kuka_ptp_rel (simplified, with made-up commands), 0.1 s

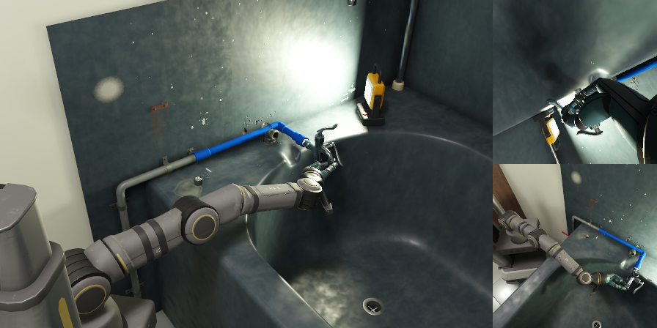R joints 42 78 -14 30 -76 -42 -33, 659 -458 567, 77 -64 3, 59 69 -42, 9, tips 14 23 104, 13 51 105, 5 38 52. Torso joints 135. Camera -579 -432 1442, 80 13 -58, 17 -99 0

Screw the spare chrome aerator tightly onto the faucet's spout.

GRIP(0.0)
